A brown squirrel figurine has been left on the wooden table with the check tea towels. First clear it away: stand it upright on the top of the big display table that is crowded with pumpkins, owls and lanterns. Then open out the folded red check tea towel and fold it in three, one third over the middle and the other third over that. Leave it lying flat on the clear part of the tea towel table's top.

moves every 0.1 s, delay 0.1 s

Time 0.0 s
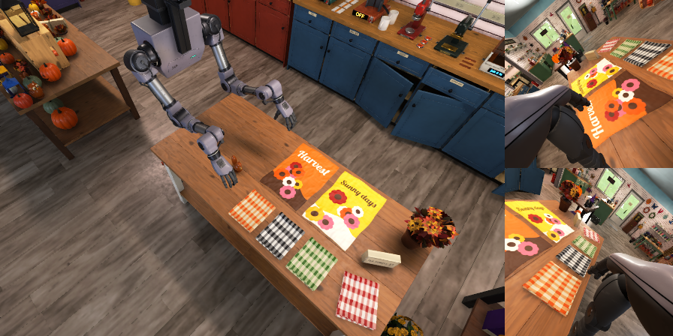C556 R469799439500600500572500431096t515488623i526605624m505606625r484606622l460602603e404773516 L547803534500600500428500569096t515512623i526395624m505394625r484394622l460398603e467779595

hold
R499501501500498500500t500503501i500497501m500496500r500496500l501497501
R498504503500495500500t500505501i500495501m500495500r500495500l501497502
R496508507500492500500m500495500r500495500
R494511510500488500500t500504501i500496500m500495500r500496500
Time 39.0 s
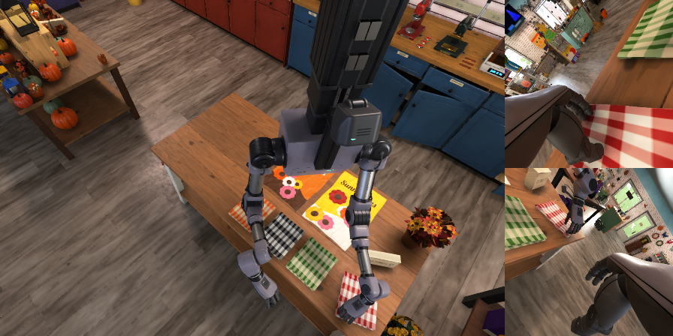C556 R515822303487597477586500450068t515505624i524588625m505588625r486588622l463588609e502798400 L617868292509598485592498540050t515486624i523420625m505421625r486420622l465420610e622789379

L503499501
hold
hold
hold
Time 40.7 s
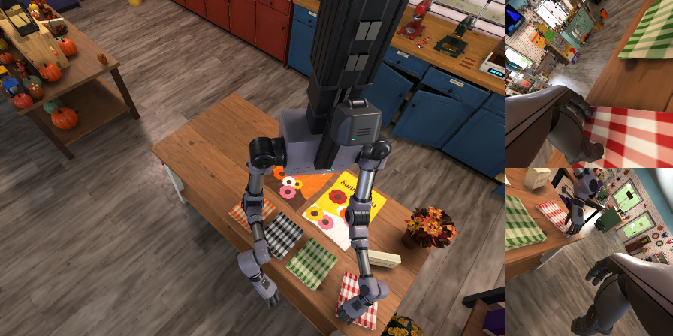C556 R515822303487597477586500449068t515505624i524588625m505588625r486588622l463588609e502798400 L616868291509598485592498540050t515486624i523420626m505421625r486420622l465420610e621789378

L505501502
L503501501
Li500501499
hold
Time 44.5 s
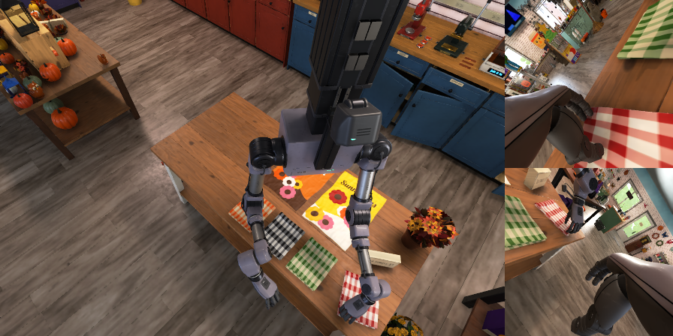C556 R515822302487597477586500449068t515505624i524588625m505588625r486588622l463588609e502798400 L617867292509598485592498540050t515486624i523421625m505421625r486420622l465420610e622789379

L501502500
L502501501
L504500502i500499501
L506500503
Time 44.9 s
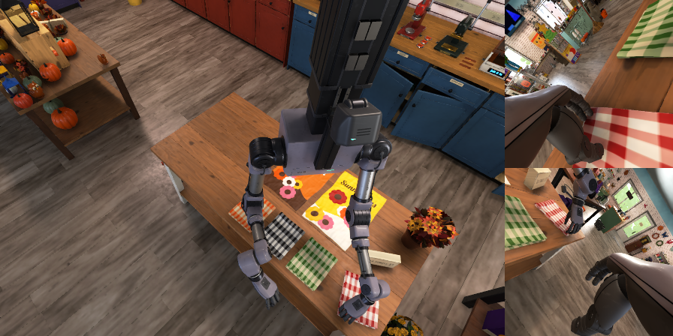C556 R515822303487597477586500449068t515505624i524588625m505588625r486588622l463588609e502798400 L617868292509598485592498540050t515486624i523421625m505421625r486420622l465420610e622789379

L507501503
L507501503
L506501503
L504501503i500502499
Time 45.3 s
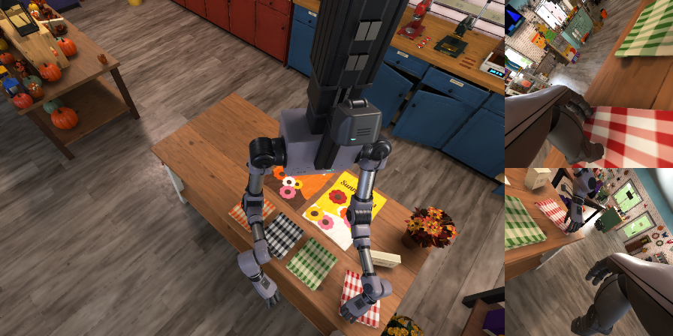C556 R515822302487597477586500449068t515505624i524588625m505588625r486588622l463588609e502798400 L620868293508598485592498540051t515486624i524419626m505421625r486420622l465420610e624790380

hold
Li500502499
Li500502500
L500501500500500500500t500498500m500502500r500502500
L502502501499501503500t500495500i500505500m500505500r500505500l501504500
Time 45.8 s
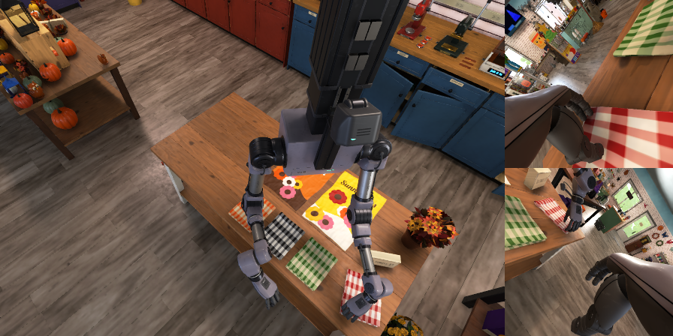C556 R515822303487597477586500449068t515505624i524588625m505588625r486588622l463588609e502798400 L621868293508598485592498540050t515486624i523421625m505421625r486420622l465420610e624790380

L504502502497501506500t500492500i499508500m500508500r501508500l501507500
L505502502498501505500t500496500i499510500m500505500r500505500l502509500
L504501502t500496500i500504500m500505500r500505500l501503500
L503501501t500497500i500505500m500504500r500504500l501504500
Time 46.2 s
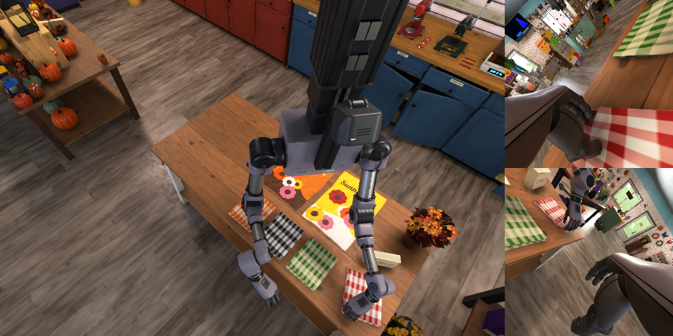C556 R515822303487597478586500450068t515505624i524588625m505588625r486588622l463588609e502798400 L622868294502598482592505539037t515480624i523428625m505428625r487427622l467428610e627790381

L503501502t500496500
L503501502t500498500i500502500m500501500r500503500l501504500
L503501502t501489498i500506499m500503499r500506500l501505500
Lt501482495i499510497m500506498l501505500
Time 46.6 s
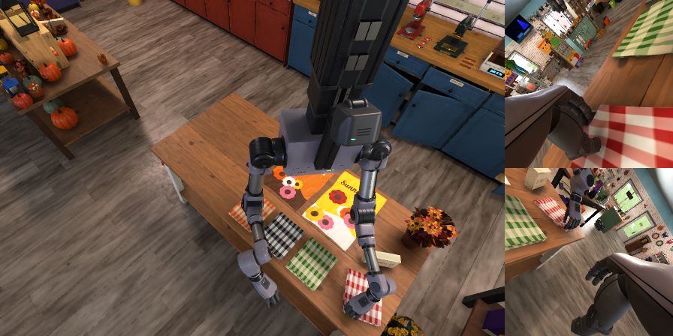C556 R515822303487597477586500449068t515505624i524588625m505588625r486588622l463588609e502798400 L622868294502598482592505539031t515476624i523430625m505431625r487431622l467431610e628790381

Lt501483495i499510497r500504500
L500501500t500492498i500506499m500504500r500503500l501503500
L500500499t500502502i500501501m500501501r500503500l501503500
Lt500506503i500499502r500503500
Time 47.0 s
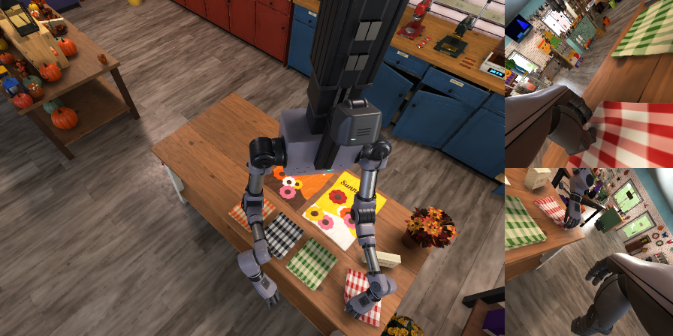C556 R515822303487597478586500450068t515505624i524588625m505588625r486588622l463588609e502798400 L623869295502598482592505539007t516460620i522439623m505437624r488437622l468436610e628790381

Li500499501m500501500r500503500l501503500
Lt500504501r500503500l501503500
Lr500503500
Lt499503501m500501501
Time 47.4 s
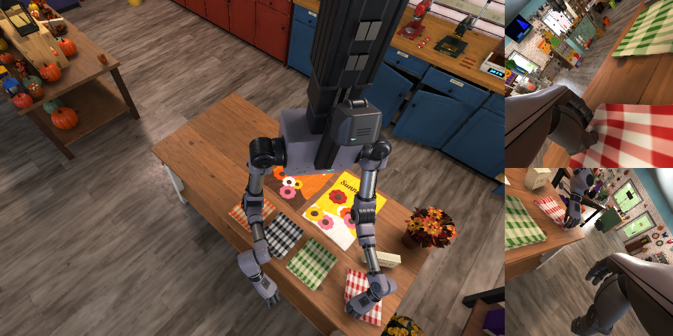C556 R515822303487597477586500450068t515505624i524588625m505588625r486588622l463588609e502798400 L623868294502598482592505539012t516466623i522439624m505438624r488441622l469440610e628790381

hold
Li500499501
L502499501500500499500t500503500i500497501m500497500r500496500l499497500
L504498502t500507501i501493501m500493500r499491500l498491500
L505499503t500508500i501492500m500491500l498492500
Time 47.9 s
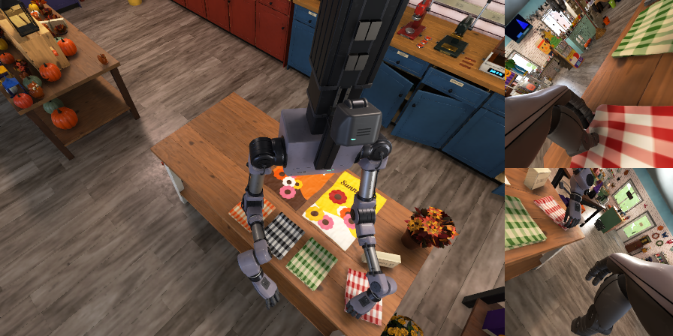C556 R515822303487597478586500449068t515505624i524588625m505588625r486588622l463588609e502798400 L624868295503598482592504539020t515471624i522436625m505436625r488439622l469438610e628791382

L505499502t500507500i501493500r499490500l499493500
Ll499494500
Li500499500
hold
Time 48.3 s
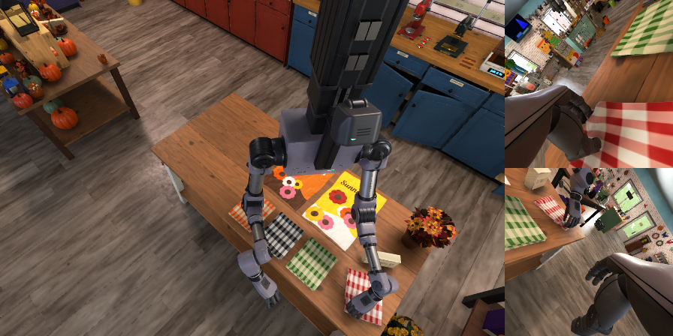C556 R515822303487597477586500449068t515505624i524588625m505588625r486588622l463588609e502798400 L625868295503598482592504539033t515477624i523429625m505429625r487429622l467429610e629791382

hold
L499500500t500502500i500498500m500498500r500498500l500498500
L498500499500500499500t500504500i500496500m500496500r500496500l499496500
hold
L498500499
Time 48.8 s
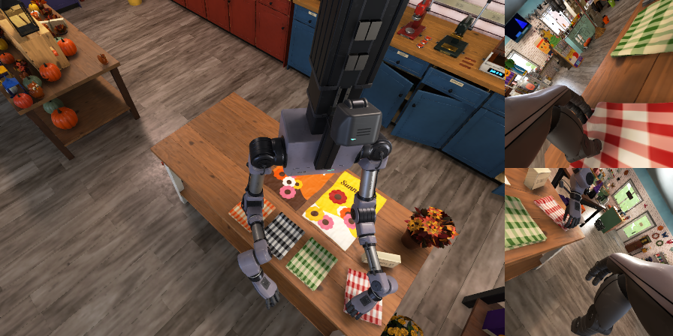C556 R515822303487597477586500449068t515505624i524588625m505588625r486588622l463588609e502798400 L625868295504598482592504539040t515480624i523426625m505426625r487425622l466425610e629791382

hold
hold
hold
L499501499501499499500t500503500i500497500m500496500r500497500l499497500
L497502499t500507500i501493500m500493500r499493500l499493500
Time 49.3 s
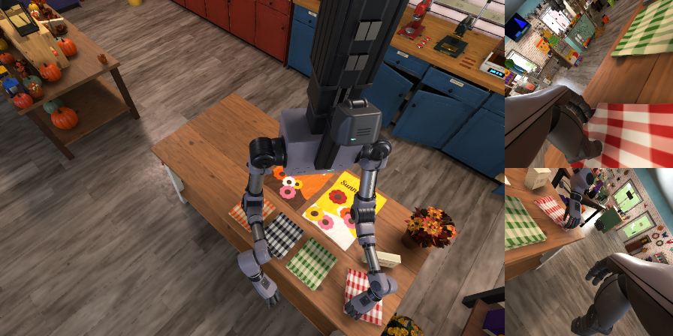C556 R515822303487597478586500449068t515505624i524588625m505588625r486588622l463588609e502798400 L624868295504598482592503539041t515481624i523425625m505425625r487425622l466424610e628791382

L496502498t500510500i501490500m500490500r499490500l498492500
L497501499i501490500l499495500
L498500499i501491500l499496500
L497501499i501493500
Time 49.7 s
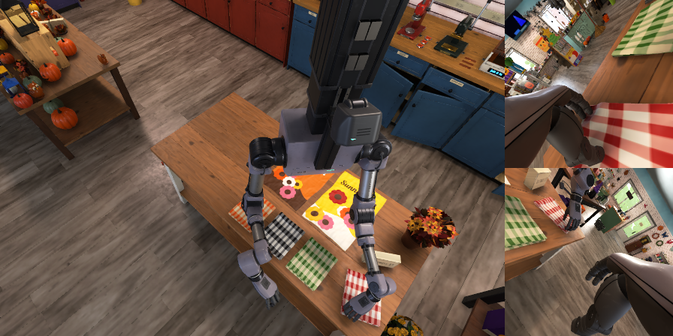C556 R515822303487597477586500450068t515505624i524588625m505588625r486588622l463588609e502798400 L623868294505598483592502540061t515491624i524415625m505415625r486415622l464416610e627790381

L497501498500500499500
L497500498
Li500499500l500499499
hold
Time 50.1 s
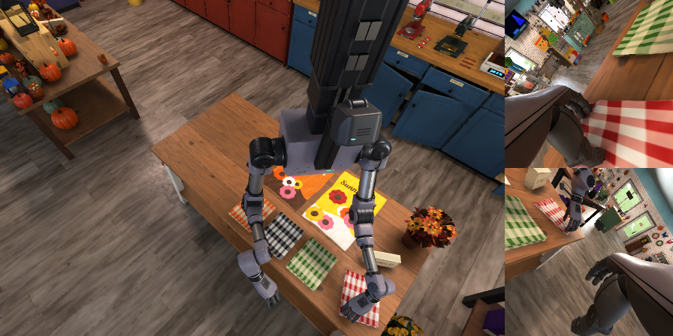C556 R515822303487597477586500449068t515505624i524588625m505588625r486588622l463588609e502798400 L622868294505598483592502540064t515492624i524411625m505415625r486414622l464414610e626790381

Li500501500l500500499
hold
Li500502500l500501500
Li500502500
L500501501500500501500t500495500i500504500m500504500r500503500l501505501
L501501501499501502500t500494500i499506500m500505500r500505500l501507500
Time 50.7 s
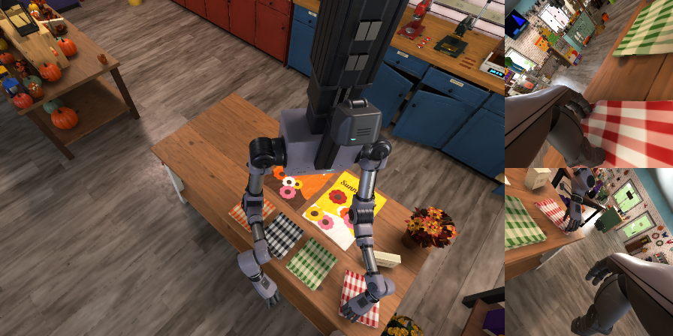C556 R515822303487597477586500449068t515505624i524588625m505588625r486588622l463588609e502798400 L622868294505598483592502540063t515492624i524412625m505415625r486414622l464414609e626790381

L502500501499501502500m500505500l501506500
L503500501t500495500i499506500m500505500r500505500l501503500
L503500501500500501500i499505500
L503501501t500499500i500501500m500501500r500504500l500502500
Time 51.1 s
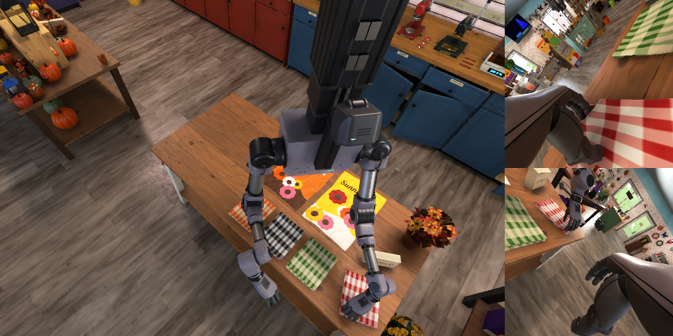C556 R515822303487597478586500450068t515505624i524588625m505588625r486588622l463588609e502798400 L622868294503598482592504539053t515487624i524418625m505420625r486420622l465421609e627790381

L502500501t501491499i500504500m500503499r500505500l501504500
L501500501t501483498i499509499m500505499l501504500
Lt501480497i499511499m500506499r500504500l501503500
Lt501488498m500505499r500505500l501504500
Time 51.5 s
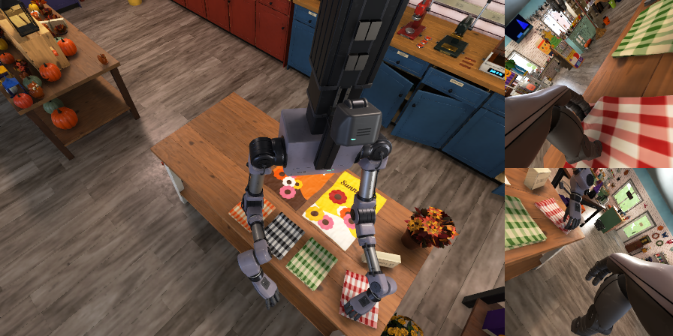C556 R515822303487597478586500449068t515505624i524588625m505588625r486588622l463588609e502798400 L623868295502598482592505539034t515475623i523426625m505425625r487425622l466425609e628790381

Lt500497500m500505500r501506500l501506500
Lt500503501r501506500l501506500
Lt499504502r500505500l501505500
Lt500504501m500501500r500504500
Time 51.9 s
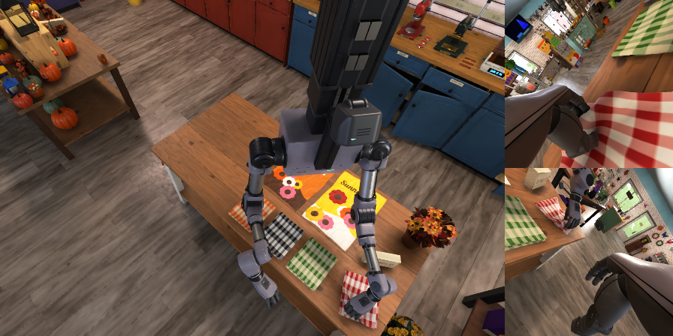C556 R515822303487597477586500449068t515505624i524588625m505588625r486588622l463588609e502798400 L623868295502598482592505539024t516469623i523430624m505431624r487432622l467432609e628790381

Li500500501l501502500
Lt500502501m500501501l500502500
Lt500502501
Lr500501500
Li500501500m500502500r500502500l500502500
hold
Lm500495500r500495499l498493500
Lt500499500m500495500r499494500l498492501
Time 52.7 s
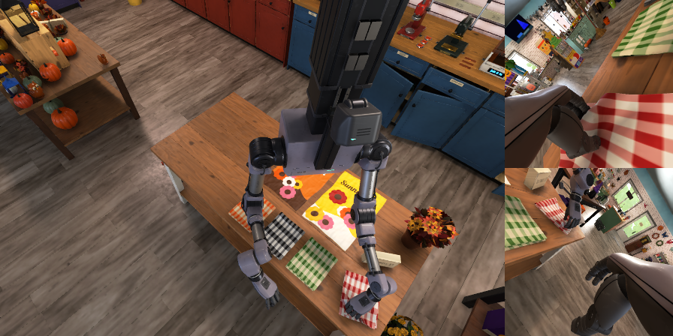C556 R515822303487597477586500449068t515505624i524588625m505588625r486588622l463588609e502798400 L623868295502598482592505539027t515474624i522431625m505433625r488437622l468436609e628790381

Lm500495500r499494500l498492500
Lm500494500r499493501l499494500
Lm500494500r499493501l499495500
Lm500494500r499493500
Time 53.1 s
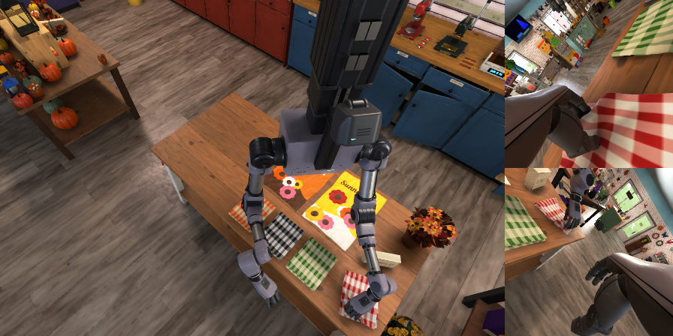C556 R515822303487597477586500449068t515505624i524588625m505588625r486588622l463588609e502798400 L623868295502598482592505539029t515473624i522431625m505427625r487429622l466427610e628790381

Lm500494500r499494500
Lm500494500r499494500l500498500
Lm500496500r499493500
Lr499494499
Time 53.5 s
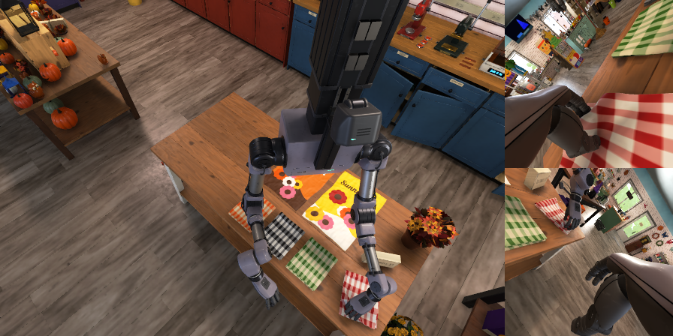C556 R515822303487597477586500449068t515505624i524588625m505588625r486588622l463588609e502798400 L623868295502598482592505539034t515473624i522431625m505418625r486419622l466423610e628790381

Ll500499500
Ll500499500
hold
Lm500507500l500499500
Lm500505501
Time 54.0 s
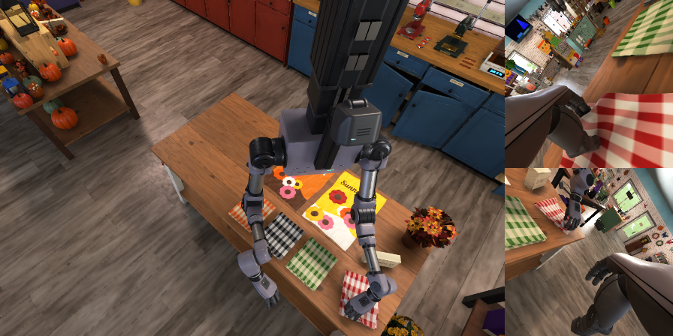C556 R515822303487597477586500449068t515505624i524588625m505588625r486588622l463588609e502798400 L623868295502598482592505539034t515473624i522431625m505417625r486414621l465421610e628790381

Lm500505501l500499500
Lm500505501
Lm500506500l500499500
Lm500507500
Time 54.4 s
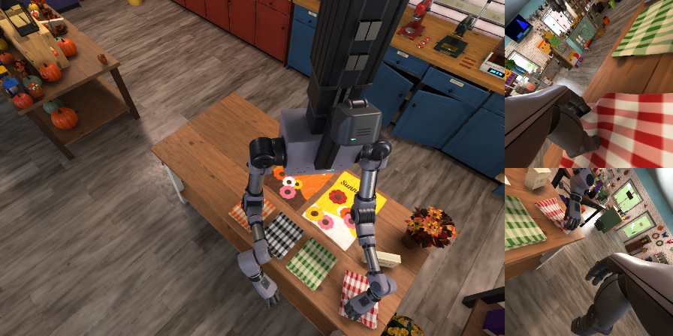C556 R515822303487597477586500449068t515505624i524588625m505588625r486588622l463588609e502798400 L623868295502598482592505539031t515473624i522431625m505424627r486414621l465420610e628790381

Lm500507499l500499500
Lm500507499
Ll500499500
hold
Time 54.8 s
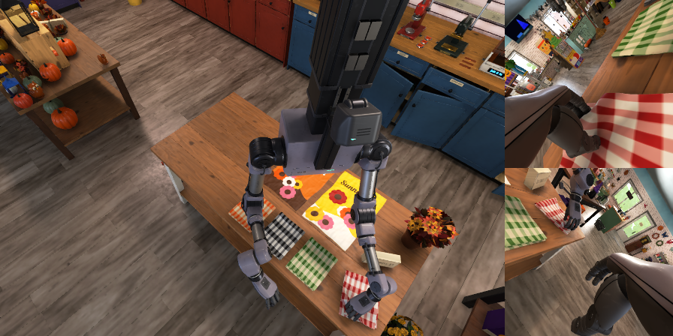C556 R515822303487597477586500449068t515505624i524588625m505588625r486588622l463588609e502798400 L623868295502598482592505539027t515473624i522431625m505432626r486414621l465419610e628790381

Ll500499500
Ll500499500
hold
L500500500l500499500
L500499500l500499500
L500498500l500499500
Ll500499500
Ll500499500
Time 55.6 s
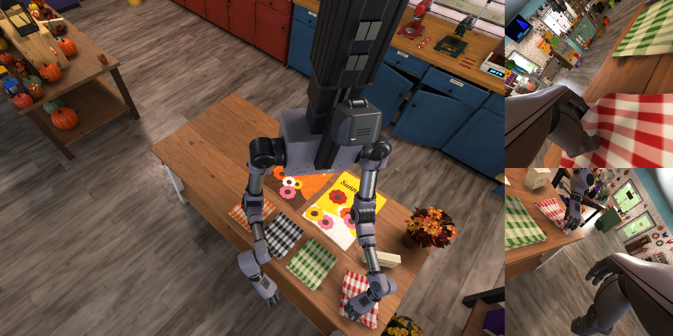C556 R515822303487597478586500449068t515505624i524588625m505588625r486588622l463588609e502798400 L623868295502598482592505539025t515473624i522431625m505435626r486414621l464417610e628790382

Ll500498500
hold
Li501494500m500502500l500498500
Li501491501l499497499
Li501491501
Li501491501l499497499
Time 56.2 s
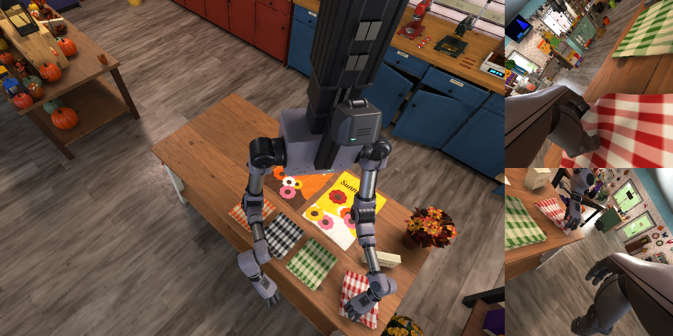C556 R515822303487597477586500449068t515505624i524588625m505588625r486588622l463588609e502798400 L623868295502598482592505539028t515473624i523424626m505436626r486414621l464414610e628790382

Li501492500l499497499
Li501493500
Li501494499l499498499
Li500495499
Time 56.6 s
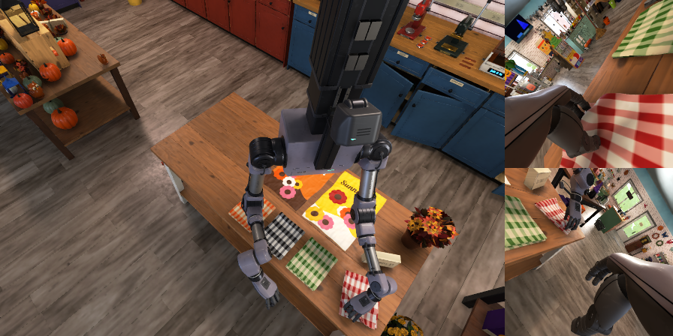C556 R515822303487597478586500449068t515505624i524588625m505588625r486588622l463588609e502798400 L623868295502598482592505539033t515473624i524415626m505436626r486414621l464413610e628790382

hold
hold
R508504495502500499500t500502500i500498500m500498500r500497500l500498500
R519508490504500498500t500506500i499494500m500494500r501494500l501495500
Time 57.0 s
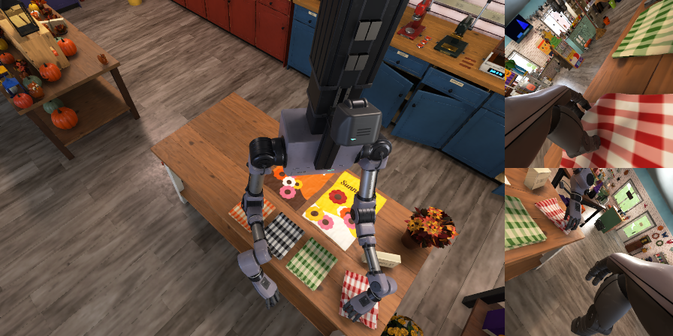C556 R515822303487597478586500449068t515505624i524588625m505588625r486588622l463588609e502798400 L623868295502598482592505539035t515473624i524411625m505436626r486414621l464414610e628790382

R531512483506500496500t500509500i499491500m500491500r501491500l502492500
R538515479507500496500t500511500i499490500m500489500r501490500l502491500
R541517477509500495500t500502500i500499500m500499500r500495500l501496500
R543518476509500495500t501514498i499493499m500496499r500496500l501496500
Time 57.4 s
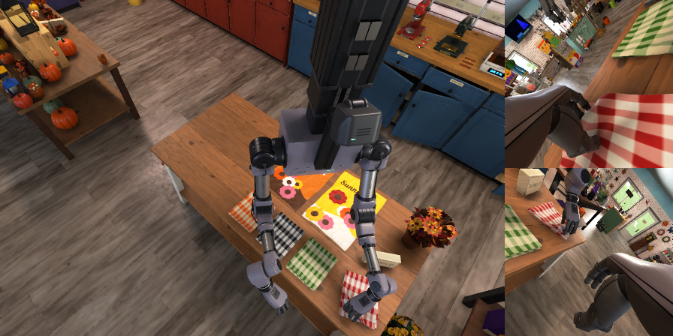C556 R529828295492599487586500449048t515515625i523578625m505578625r486578622l465578610e514797391 L623868295502598482592505539035t515473624i524411625m505436626r486414621l464414610e628790382

R543518476509500495500t500501500i500497500m500497500l500499500
R544518477508500495500t500502500i500496500r500498500l500498500
R544518476508500494500t500507499i500496500m500498500
R543518476508500494500t501521495i499489498m500495498
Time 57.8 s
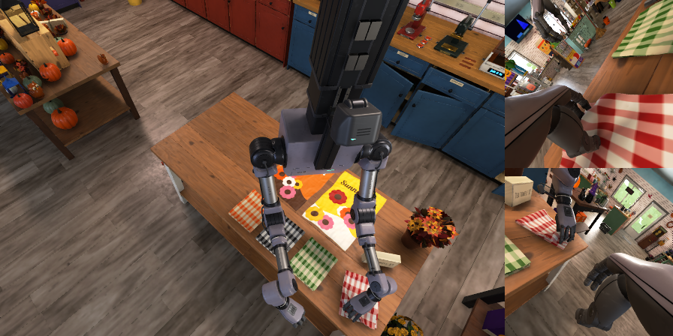C556 R548836286500600501586500450041t515519624i523574625m505575625r487575622l466576610e527791377 L623868295502598482592505539035t515473624i524411625m505436626r486414621l464414610e628790382

R541517477508500495500t500501500i500499500m500499500
R536516480507500496500t500491502i500504501
R528513485506500496500m500502501 L500500500500500501500
R518508489504500497500
